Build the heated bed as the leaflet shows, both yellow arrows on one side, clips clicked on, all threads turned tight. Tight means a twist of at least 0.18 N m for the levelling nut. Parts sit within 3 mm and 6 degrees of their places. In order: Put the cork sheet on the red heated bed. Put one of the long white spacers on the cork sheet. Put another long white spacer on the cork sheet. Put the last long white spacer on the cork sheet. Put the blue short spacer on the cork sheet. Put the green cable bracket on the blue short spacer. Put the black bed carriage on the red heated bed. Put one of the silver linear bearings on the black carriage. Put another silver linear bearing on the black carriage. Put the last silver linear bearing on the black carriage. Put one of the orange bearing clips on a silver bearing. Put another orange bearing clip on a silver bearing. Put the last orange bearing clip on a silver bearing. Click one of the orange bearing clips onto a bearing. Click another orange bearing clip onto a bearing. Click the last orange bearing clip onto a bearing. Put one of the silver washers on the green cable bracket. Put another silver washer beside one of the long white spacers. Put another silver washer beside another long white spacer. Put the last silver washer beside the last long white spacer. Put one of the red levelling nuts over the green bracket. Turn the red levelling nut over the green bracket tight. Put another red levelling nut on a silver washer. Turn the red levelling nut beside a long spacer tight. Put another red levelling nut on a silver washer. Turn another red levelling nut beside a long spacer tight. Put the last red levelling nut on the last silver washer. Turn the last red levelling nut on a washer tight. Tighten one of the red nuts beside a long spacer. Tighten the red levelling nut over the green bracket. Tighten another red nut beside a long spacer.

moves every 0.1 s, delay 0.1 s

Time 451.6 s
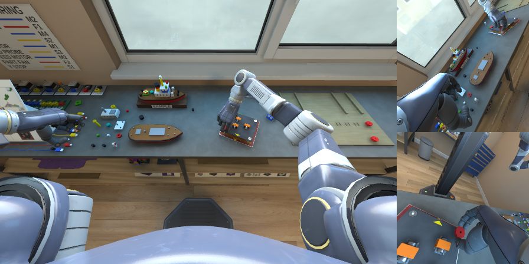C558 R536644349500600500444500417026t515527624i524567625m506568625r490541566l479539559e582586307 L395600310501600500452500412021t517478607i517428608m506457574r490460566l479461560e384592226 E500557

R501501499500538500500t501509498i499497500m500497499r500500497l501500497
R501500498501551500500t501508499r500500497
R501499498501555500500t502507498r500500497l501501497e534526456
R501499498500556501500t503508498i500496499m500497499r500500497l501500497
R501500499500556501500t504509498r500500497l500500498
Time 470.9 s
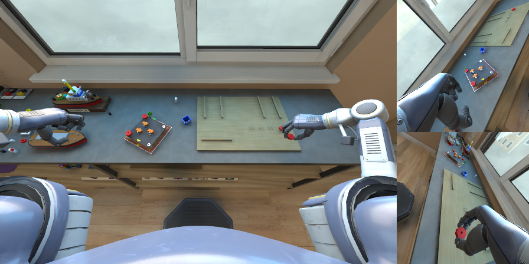C558 R603632330500600500413499549022t515526624i524562626m506565625r490542556l478542551e614599247 L395600310500600500452500412021t517478607i517428608m506457574r490460566l479461560e383592226 E500557

B500510500
B500520500
B500530500
B500540500
B501548500
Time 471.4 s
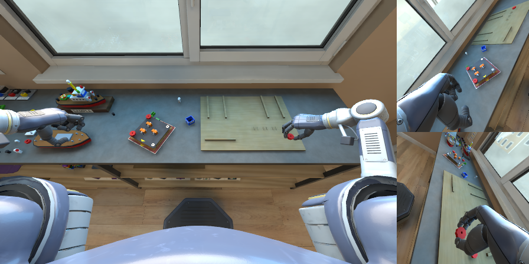C558 R602633330499600500413499549022t515526624i524562626m506565625r490542556l478542551e610599247 L394599310500600500452500412021t517478607i517428608m506457574r490460566l479461560e380592226 E500557

B501555500
B501560499
B500564499
B500567500
B501567500
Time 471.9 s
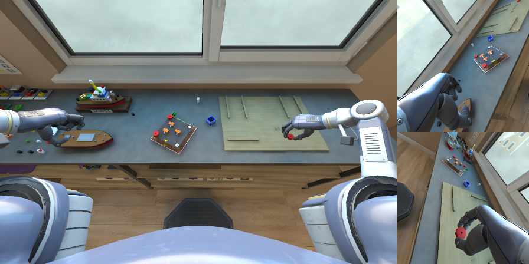C558 R603633329499600500413499549022t515526624i524562626m506565625r490542556l478542551e610599247 L394599310500600500452500412021t517478607i517428608m506457574r490460566l479461560e379592226 E500557

B501566500
B501563500
B501558500
B501552499
B500545499
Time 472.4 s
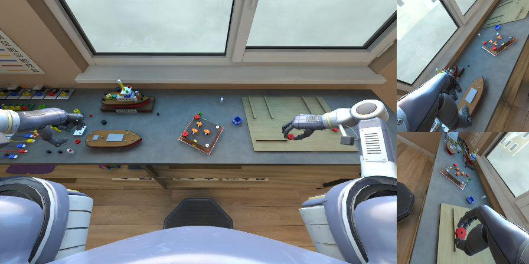C558 R604632329500600500413500549022t515526624i524562626m506565625r490542556l478542551e612599247 L395600310501600500452500412021t517478607i517428608m506457574r490460566l479461560e382592226 E500557

B500537500
B500527500
B500517500
hold
hold
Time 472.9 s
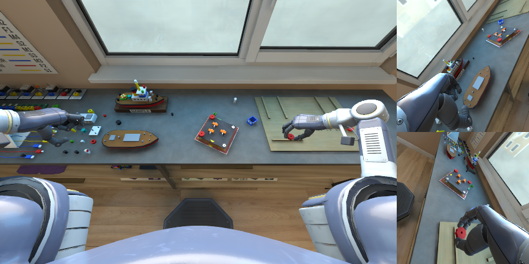C558 R604632329500600500413500549022t515526624i524562626m506565625r490542556l478542551e616599247 L395600310501600500452500412021t517478607i517428608m506457574r490460566l479461560e385592226 E500557

hold
hold
hold
hold
R494499501500493500500
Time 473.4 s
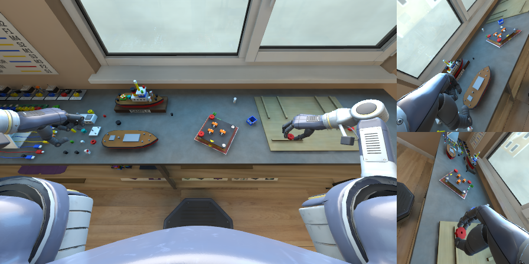C558 R603632330500600500413499549022t515526624i524562626m506565625r490542556l478542551e614599247 L394599310500600500452500412021t517478607i517428608m506457574r490460566l479461560e383592226 E500557

R489500504500486500500
R482500507500483500500
R477499509500482500500
R473499511500482500500
R471499511500483500500
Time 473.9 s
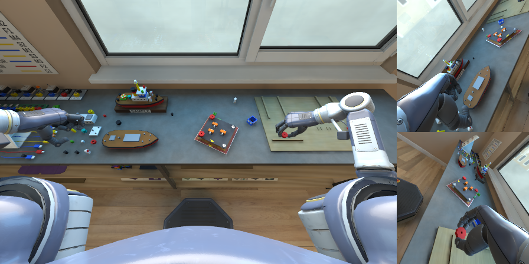C558 R596632333499600500404499527022t515526624i524562626m506565625r490542556l478542551e615597255 L395600310500600500452500412021t517478607i517428608m506457574r490460566l479461560e383592226 E500557

R470499511500483500500e498492527
R470499511500482500500
R471500512500482500500
R470499512501482500500
R470499512501482500500
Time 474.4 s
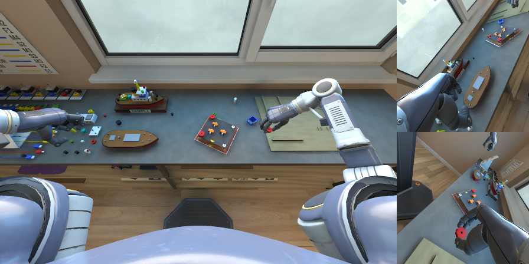C558 R578632340500600500400500490022t515526624i524562626m506565625r490542556l478542551e611592274 L395599310500600500452500412021t517478607i517428608m506457574r490460566l479461560e383592226 E500557

R470499511500483500500
R470499511500483500500e486489532
R471499512500482500500
R471500512500482500500
R471500511501482500500
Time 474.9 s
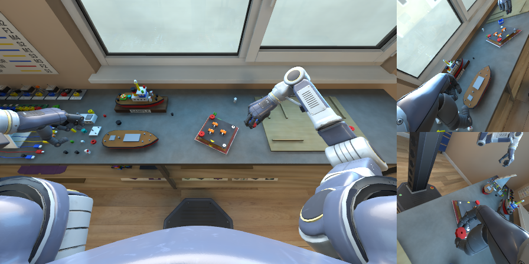C558 R563632346500600500408500461022t515526624i524562626m506565625r490542556l478542551e605588288 L395599310500600500452500412021t517478607i517428608m506457574r490460566l479461560e384592226 E500557

R471500511501483500500
R473500510500483500500
R478503508500482500500
R483507507501483500500
R490511504500489500500
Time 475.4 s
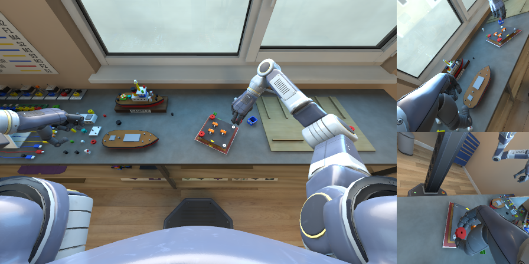C558 R548633353500600500429500430022t515526624i524562626m506565625r490542556l478542551e589583304 L395600310500600500452500412021t517478607i517428608m506457574r490460566l479461560e384592226 E500557

R496513501500496500500e491499506
R499509499
hold
hold
R501499499t502511498i498493498
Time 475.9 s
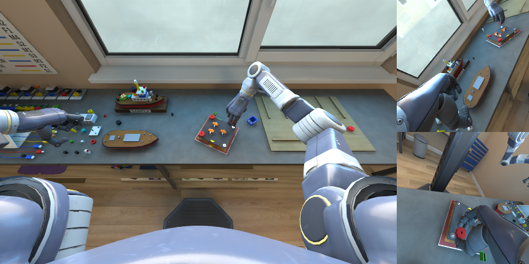C558 R545638354500600500433500425022t515526624i524562626m506565625r490542556l478542551e586583306 L395599310500600500452500412021t517478607i517428608m506457574r490460566l479461560e384592226 E500557

hold
hold
R502499498
hold
hold
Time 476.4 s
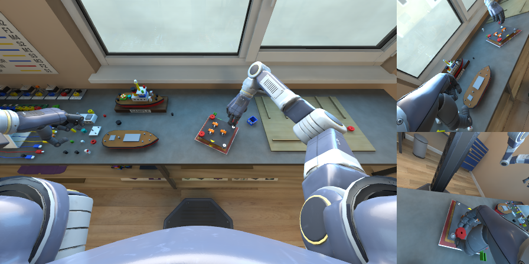C558 R546637353500600500433500426022t515526624i523562626m506564625r490542556l478542551e587583306 L395599310500600500452500412021t517478607i517428608m506457574r490460566l479461560e384592226 E500557

hold
R501504499
R502509498
R502511498500499501500
R502509499
R501506499
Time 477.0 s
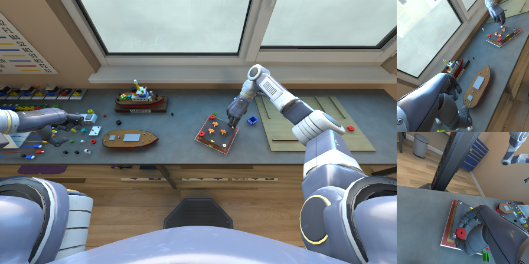C558 R546641353499600500434500425022t515526624i523562626m506564625r490542556l478542551e586585305 L395599310501600500452500412021t517478607i517428608m506457574r490460566l479461560e384592226 E500557

R500504499
R500503499
R500503499
R501503498
R501503498
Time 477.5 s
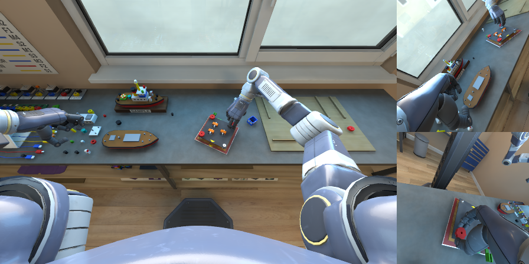C558 R546643353499600500434500425022t515526624i523562626m506564625r490542556l478542551e586586305 L395599310501600500452500412021t517478607i517428608m506457574r490460566l479461560e384592226 E500557

R501502499
Rt500512497
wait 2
Rt500506499i500497499m500498499
Rt501500500i500499500m500499500
Rt500498500i500501500m500501500
Rt500497500i500503500m500503500
R501500499t500496500i500504500m500504500
Rt500496500i500508500m500505500r500499502l500499501
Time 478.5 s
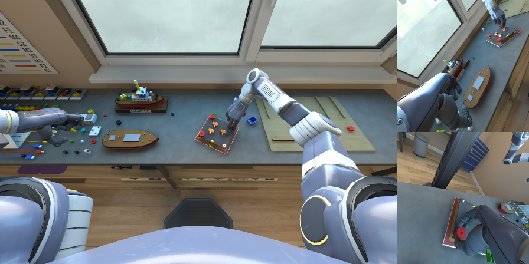C558 R546644353499600500434500425027t515523624i524565626m506567625r490542556l478542551e586586305 L395599310501600500452500412021t517478607i517428608m506457574r490460566l479461560e384592226 E500557

Rt500499500i500506500r501497503l500500503
Rt500501500r500499506l500499504
Rr500499504
Rr500500503l501498504
R501499499500499500500r500500502
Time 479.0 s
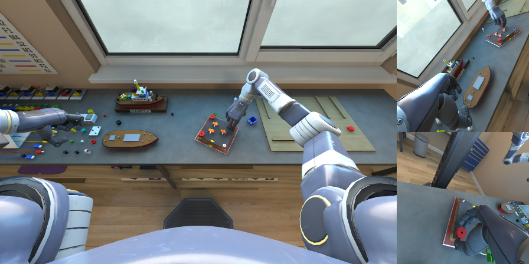C558 R546645353499600500434500425034t515522624i524572626m506571625r490540562l478540556e586586305 L395599310501600500452500412021t517478607i517428608m506457574r490460566l479461560e384592226 E500557

R501497500500497500500r500500502l501499503
R501496501t500505500i500494500m500495500r500500504l501500502
Rr500500503
R501499499500501500500t500505500m500495500l500500501
R501500499500502500500t500502499i500498499m500499499
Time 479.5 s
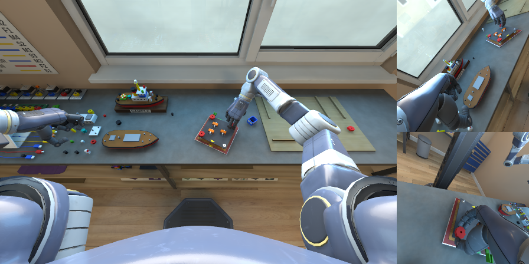C558 R546644353500600500436500423026t515526624i524567626m506568626r490540566l479539559e585585306 L395599310501600500452500412021t517478607i517428608m506457574r490460566l479461560e384592226 E500557

R501500499500515500500t500506499i499497499m500497499r500500498l500500498
R501500499500536500500t500506498m500497498r500500497e526515476
R501500499500550500500t501507499i499496499m500496499l501500497
R501500499500555500500t501507499i499495499r500500497l501501497
R501499499500556500500t502508499i499494499m500495499r500500497e526526453
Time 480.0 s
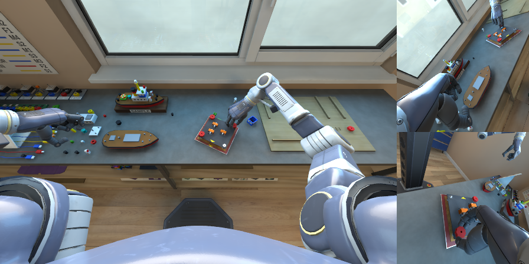C558 R546644354500600500402500480023t515528624i524566625m507567625r490540563l479540556e597595291 L395599310501600500452500412021t517478607i517428608m506457574r490460566l479461560e384592226 E500557

R501499499500556500500t502506499i499495499l500500498
R501500499500554500500t502507498i499494498r500500497l500500498
R501500500500552500500l500500498
R501500499500551500500t501507498r500501497l500501498
R501500499500550500500t500509498l500501498
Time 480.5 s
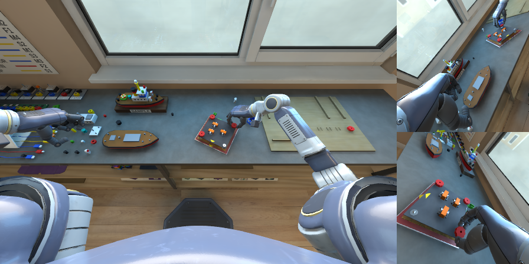C558 R546644354500600499424500565023t516528624i524566625m507566625r490540559l479540553e602605273 L395600310501600500452500412021t517478607i517428608m506457574r490460566l479461560e384592226 E500557

R501499500500551500500i499494499m499495498r500501498
R502499500500553500500r500501499e475521497
R502499500500555499500l500501499
R502499500500556499500r499501499
R502500500500556499500e469504529
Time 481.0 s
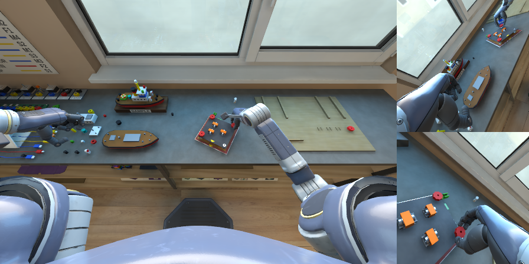C558 R546644353499600499523501597023t515528624i524566625m506566625r490541557l478542551e587618270 L395599310500600500452500412021t517478607i517428608m506457574r490460566l479461560e384592226 E500557

R503500500500556499500t501508498i499495499m500497499r500501499
R503499500501551499500t500504499i500497499m500498500
R502498499501532499500t500502500i500499500m501500500
R502497499500512500500t500501500i500502500m500502500r500499500
R503496499t500499500i500503500m500503500e503496505
